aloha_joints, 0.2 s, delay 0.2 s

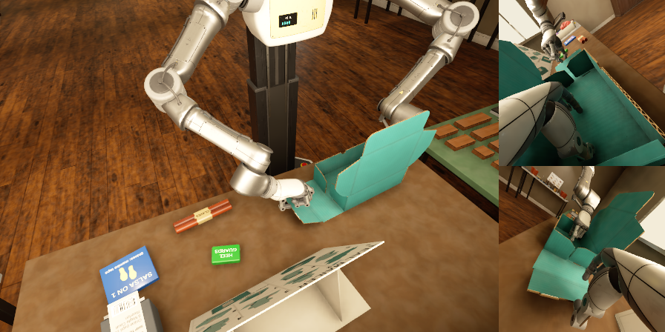R joints 38 55 -61 88 117 -38 -72, 580 -234 849, 6 24 -97, 21 95 25, 25, tips 15 21 122, 17 78 123, 7 47 80, -11 43 71. L joints 58 43 -100 98 61 -18 -2, 543 70 818, 1 -1 -100, -19 98 -1, 43, tips 12 -8 134, 16 -87 136, 7 -47 71, -11 -44 63. Torso joints 867. Base. Camera 1080 -537 1595, -68 21 -70, 36 93 -8
[1.014, 0.742, -1.737, 1.702, 1.063, -0.311, -0.028, 0.41, 0.012, -0.008, 0.134, 0.016, -0.087, 0.136, 0.007, -0.047, 0.071, -0.011, -0.044, 0.063, 0.665, 0.964, -1.062, 1.531, 2.037, -0.669, -1.251, 0.24, 0.015, 0.021, 0.122, 0.017, 0.078, 0.123, 0.007, 0.047, 0.080, -0.011, 0.043, 0.071, 0.867, 0.000, 0.000, 0.000]

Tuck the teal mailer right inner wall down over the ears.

[1.005, 0.726, -1.757, 1.669, 1.088, -0.280, -0.055, 0.48, 0.011, -0.006, 0.134, 0.016, -0.096, 0.136, 0.007, -0.047, 0.074, -0.011, -0.045, 0.066, 0.603, 0.952, -0.955, 1.545, 2.167, -0.692, -1.367, 0.08, 0.018, 0.038, 0.118, 0.017, 0.078, 0.123, 0.007, 0.047, 0.079, -0.011, 0.044, 0.071, 0.867, 0.000, 0.000, 0.000]
